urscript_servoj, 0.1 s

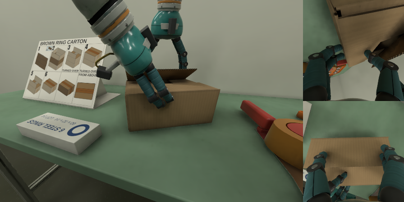R joints 139 49 -120 96 -69 56 -31, 555 -104 149, 27 -2 -96, 6 -100 3, 126, tips 0 -76 145, 12 73 147, -12 74 146. L joints 95 47 -73 123 -123 57 98, 440 -73 103, 35 -56 -75, 91 2 41, 51, tips 0 35 145, 12 -34 147, -12 -30 147. Torso joints 446. Base. Head -8 22. Camera 196 -13 175, 92 -13 -37, -14 -99 0
servoj([2.4293, 0.8527, -2.0991, 1.6718, -1.2123, 0.9785, -0.5338]) # right
rq_move(0) # right
set_thumb([0.000, -0.076, 0.145]) # right
set_index([0.012, 0.073, 0.147]) # right
set_middle([-0.012, 0.074, 0.146]) # right
servoj([1.6516, 0.8240, -1.2685, 2.1427, -2.1445, 0.9946, 1.7187]) # left
rq_move(153) # left
set_thumb([0.000, 0.035, 0.145]) # left
set_index([0.012, -0.034, 0.147]) # left
set_middle([-0.012, -0.030, 0.147]) # left
set_torso([0.446])
set_base([0.000, 0.000, 0.0000])
set_head([-0.1386, 0.3842])

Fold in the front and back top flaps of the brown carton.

servoj([2.3640, 0.8366, -2.0741, 1.6089, -1.1322, 1.0187, -0.5760]) # right
set_thumb([0.000, -0.075, 0.145]) # right
set_index([0.012, 0.074, 0.146]) # right
set_middle([-0.012, 0.075, 0.146]) # right
servoj([1.6498, 0.8213, -1.2720, 2.1318, -2.1335, 0.9936, 1.7143]) # left
rq_move(159) # left
set_thumb([0.000, 0.034, 0.145]) # left
set_index([0.012, -0.031, 0.147]) # left
set_base([0.000, 0.000, -0.0001])
